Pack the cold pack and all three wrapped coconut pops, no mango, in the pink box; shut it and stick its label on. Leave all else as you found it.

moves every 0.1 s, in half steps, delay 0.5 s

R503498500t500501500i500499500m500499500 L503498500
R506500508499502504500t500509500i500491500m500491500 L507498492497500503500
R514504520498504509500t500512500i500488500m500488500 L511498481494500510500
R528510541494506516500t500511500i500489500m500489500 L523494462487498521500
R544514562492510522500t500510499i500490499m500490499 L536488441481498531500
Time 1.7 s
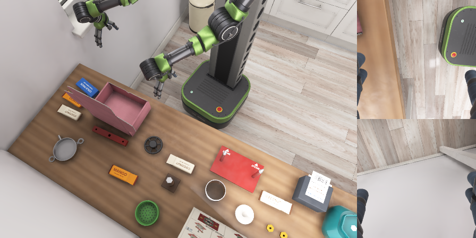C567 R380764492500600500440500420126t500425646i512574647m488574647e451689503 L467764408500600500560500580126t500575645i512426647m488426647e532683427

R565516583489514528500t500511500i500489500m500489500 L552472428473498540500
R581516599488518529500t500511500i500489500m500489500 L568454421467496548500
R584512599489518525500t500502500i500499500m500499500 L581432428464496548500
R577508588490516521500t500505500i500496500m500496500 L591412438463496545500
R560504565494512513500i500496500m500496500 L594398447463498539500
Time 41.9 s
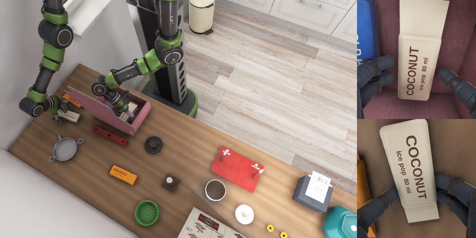C567 R328787381500600500457500410044t500470645i512530646m488532647e359687428 L412781374497600494588500452058t500538645i512463646m488463646e476700414

R478454608458560533500 L590420485489504522500
R489458610460566531500 L605434474490504521500
R510458604465564525500 L605450467494504516500
R543456588475560513500 L590462467499504510500
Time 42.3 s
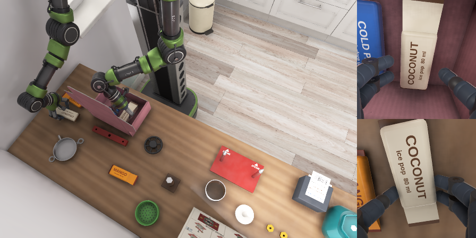C567 R327782382496600495453494412044t500470645i512530647m488532647e364693438 L412773374494600493588502452058t500538645i512462646m488463646e480701415

R579456571486552501500 L565474474
R609456555495544488500 L540484484502502501500
R629456546501538480500 L519492493
R641456543505536476500
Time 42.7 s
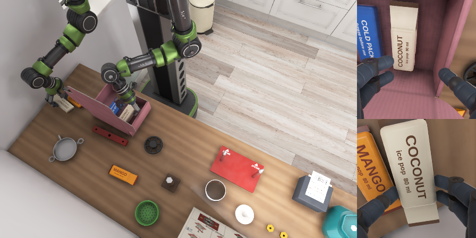C567 R323775397476595479433469433044t500470645i512530647m488532647e379700462 L423760373483598488586509450058t500538645i512462646m488463646e497699422

R645454541505534473500
R646456534505536473500
R643460524504538471500 L502500501
R636468502502544473500
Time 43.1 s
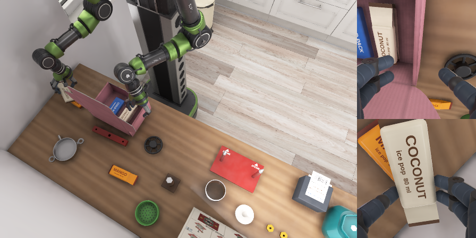C567 R333768409466591478418460460044t500470645i512530647m488532647e393700479 L435755368478597488585513449058t500538645i512462646m488463646e504696431

R630478475501552474500
R621488443498560475500
R616498415497566476500
R608504400494568476500
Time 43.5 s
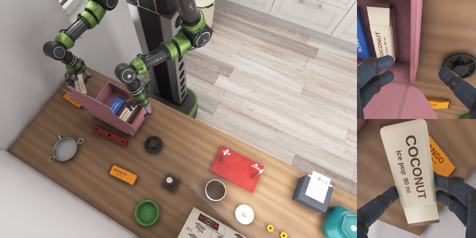C567 R355761416475596486407472476044t500470645i512530647m488532647e399697492 L436755368478597488585513449058t500538645i512462646m488463646e505696431

R599508398494566479500
R585506412494556482500
R566506430496544486500
R543504453495530490500
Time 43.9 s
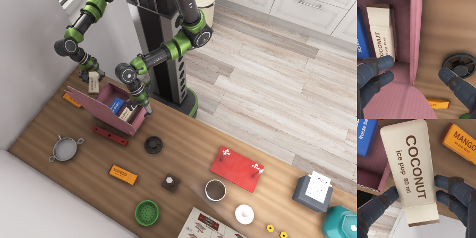C567 R376757414484599493401485502044t500470645i512530647m488532647e395695499 L436755368478597488585513449058t500538645i512462646m488463646e505696431

R524502473
hold
hold
hold
